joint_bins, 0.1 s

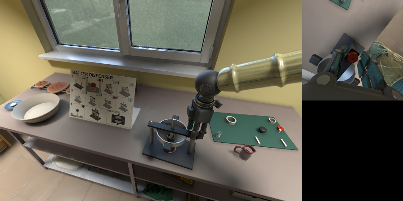R joints 130 26 54 124 -64 -61 -33, 558 -15 187, -1 -1 -100, -93 -37 2, 41. Torso joints 604. Base. Camera 131 29 664, 73 26 -63, 34 -94 0

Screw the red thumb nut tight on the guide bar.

125 129 131 128 126 125 109 2 128 128 128 128
